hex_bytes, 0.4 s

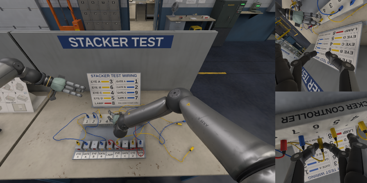R -134 692 440, -18 58 79, -98 -19 -9, 9, tips 0 -15 145, 23 78 145, 0 12 146, -23 78 145. L -361 476 478, 73 65 22, -62 49 61, 23, tips 0 21 145, 23 -102 129, 0 -19 147, -23 -99 133. Base. Head 0 45. Camera 790, 0 71 70, 100 0 0

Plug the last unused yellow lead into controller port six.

87F7C98417F381D81BFF48007EA808800800800800800800800800800800800800800800800D17800800800800800800800800800800800800800800800800800
